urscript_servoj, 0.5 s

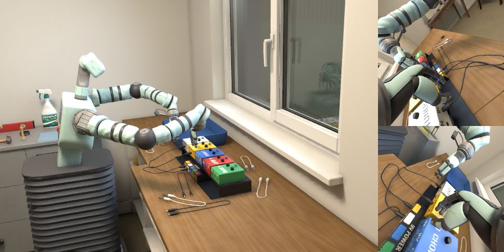R joints 69 65 -35 75 141 -104 -29, 582 -291 145, 0 0 -100, 11 99 0, 18, tips 13 24 105, 20 55 106, 5 55 105. L joints 107 28 -82 76 127 -57 -11, 526 -123 131, 0 0 -100, -1 100 0, 20, tips 13 -23 104, 20 -56 105, 6 -55 106. Torso joints 156. Base. Camera 8 -2089 804, 28 92 -29, 95 -31 -5
servoj([1.2002, 1.1365, -0.6170, 1.3138, 2.4641, -1.8065, -0.5055]) # right
rq_move(198) # right
set_thumb([0.013, 0.024, 0.105]) # right
set_index([0.020, 0.055, 0.106]) # right
set_middle([0.005, 0.055, 0.105]) # right
servoj([1.8601, 0.4830, -1.4306, 1.3237, 2.2215, -1.0028, -0.1917]) # left
rq_move(192) # left
set_thumb([0.013, -0.023, 0.104]) # left
set_index([0.020, -0.056, 0.105]) # left
set_middle([0.006, -0.055, 0.106]) # left
set_torso([0.156])
set_base([0.000, 0.000, 0.0000])

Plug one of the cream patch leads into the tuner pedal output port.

servoj([1.2178, 1.1428, -0.6193, 1.3134, 2.4790, -1.8212, -0.4891]) # right
rq_move(193) # right
set_thumb([0.012, 0.023, 0.105]) # right
servoj([1.8877, 0.4885, -1.4073, 1.3093, 2.2591, -1.0490, -0.1811]) # left
rq_move(190) # left
set_thumb([0.013, -0.022, 0.104]) # left
set_base([0.000, 0.000, -0.0001])
